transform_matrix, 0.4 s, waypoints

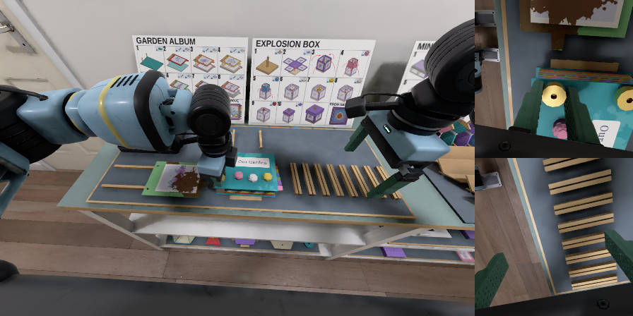R 436 -251 161, 0 0 -100, 100 0 0, 110. L 456 62 66, 0 1 -100, 99 -17 0, 25. Base. Head 3 51. Camera 224 4 440, 63 3 -78, 5 -100 0
right matrix: -0.002 1.000 0.005 0.436 1.000 0.002 0.001 -0.251 0.001 0.005 -1.000 0.161; gripper: 0.110
left matrix: 0.167 0.986 -0.003 0.456 0.986 -0.167 0.005 0.062 0.004 -0.004 -1.000 0.066; gripper: 0.025
base: 0.000 0.000 0.000
head: 0.051 0.892

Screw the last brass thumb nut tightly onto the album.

right matrix: 0.007 1.000 0.002 0.435 1.000 -0.007 0.005 -0.251 0.005 0.002 -1.000 0.161
left matrix: 0.564 0.826 -0.001 0.456 0.826 -0.564 0.007 0.062 0.006 -0.005 -1.000 0.066; gripper: 0.019
base: -0.001 0.000 0.000
